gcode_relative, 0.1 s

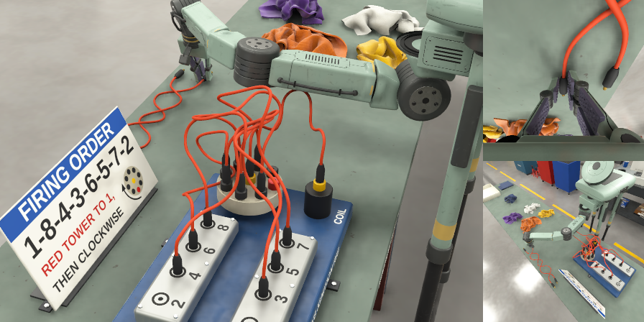R 863 -181 26, 1 -35 -94, 100 2 1, 15. Base. Camera 22 1333 911, 35 -74 -57, -90 -43 0

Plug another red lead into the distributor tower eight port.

G91 G1 X-8.5 Y-5.2 Z11.0 A0.0 B0.0 C0.0 S0.0
